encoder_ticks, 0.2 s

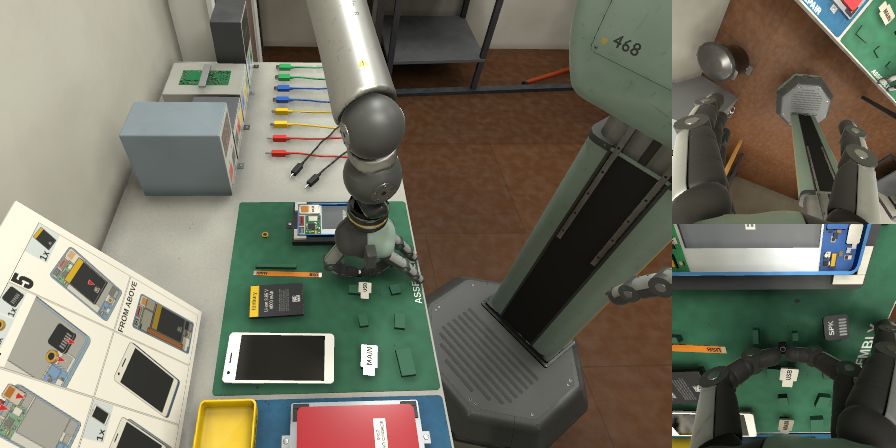R joints 92 30 -117 108 -64 -6 14, 460 -141 2, 0 0 -100, -88 47 0, 3, tips 0 -12 129, 23 98 133, 0 9 131, -23 98 133. L joints 140 49 -120 139 -73 27 -94, 367 223 255, 0 0 -100, 0 -100 0, 126, tips 0 76 145, 23 -74 147, 0 -74 147, -23 -74 147. Torso joints 747. Base. Camera 744 167 625, -38 -52 -76, -82 56 3
3099,2387,713,3272,1316,1983,2208,3,0,-12,129,23,98,133,0,9,131,-23,98,133,3637,2610,680,3634,1220,2355,976,126,0,76,145,23,-74,147,0,-74,147,-23,-74,147,747,0,0,2048

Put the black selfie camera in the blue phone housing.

3099,2387,713,3272,1316,1984,2208,0,0,-10,128,23,95,135,0,6,130,-23,95,135,3637,2610,680,3634,1220,2355,976,126,0,76,145,23,-74,147,0,-74,147,-23,-74,147,747,0,0,2048
